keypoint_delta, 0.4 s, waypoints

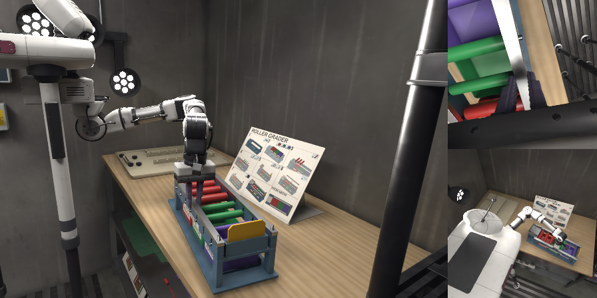R -75 379 775, -2 100 1, -93 -1 -38, 18. Base. Camera 516, 1 27 96, 100 -4 0

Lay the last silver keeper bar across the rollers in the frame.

R501503501514500506486500494 B500500500
